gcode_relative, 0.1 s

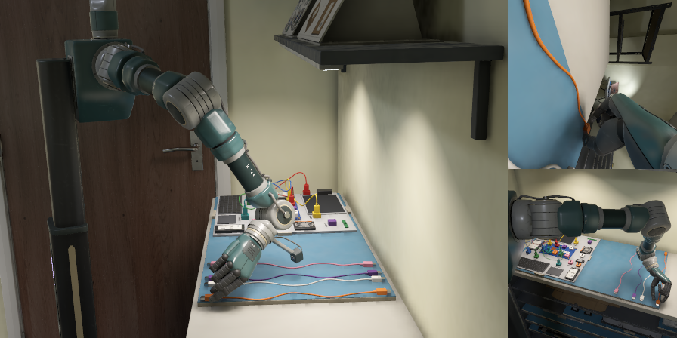R 152 -584 28, -69 29 -67, -39 -92 0, 12, tips 15 28 124, 15 67 125, 7 43 74, -10 40 66, -21 39 60. Camera -222 -1780 593, 36 91 -23, 93 -37 -3

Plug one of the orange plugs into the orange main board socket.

G91 G1 X-0.5 Y0.4 Z-0.6 A0.0 B0.0 C0.0 S12.6
